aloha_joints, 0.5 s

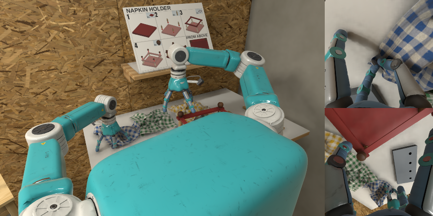R joints 92 67 -60 113 109 -102 -22, 403 -230 198, -1 0 -100, -1 100 0, 123, tips 0 -68 123, 97 0 108, 0 69 124, -96 0 109. L joints 88 19 -75 60 -92 86 51, 543 35 13, -1 0 -100, 99 -11 -1, 0, tips 0 6 123, 76 0 122, 0 -7 123, -75 0 122. Torso joints 376. Base. Camera -210 213 603, 75 -45 -49, -53 -85 -4
[1.538, 0.336, -1.302, 1.042, -1.609, 1.508, 0.893, 0.00, 0.000, 0.006, 0.123, 0.076, 0.000, 0.122, 0.000, -0.007, 0.123, -0.075, 0.000, 0.122, 1.603, 1.166, -1.046, 1.967, 1.899, -1.772, -0.378, 0.98, 0.000, -0.068, 0.123, 0.097, 0.000, 0.108, 0.000, 0.069, 0.124, -0.096, 0.000, 0.109, 0.376, 0.000, 0.000, 0.000]

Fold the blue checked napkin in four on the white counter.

[1.548, 0.386, -1.291, 1.101, -1.596, 1.531, 0.906, 0.00, 0.000, -0.031, 0.086, 0.076, 0.000, 0.122, 0.000, 0.036, 0.065, -0.075, 0.000, 0.122, 1.616, 1.060, -1.040, 1.883, 1.860, -1.794, -0.595, 0.71, 0.000, -0.053, 0.123, 0.097, 0.000, 0.109, 0.000, 0.048, 0.124, -0.096, 0.000, 0.109, 0.376, 0.000, 0.000, 0.001]
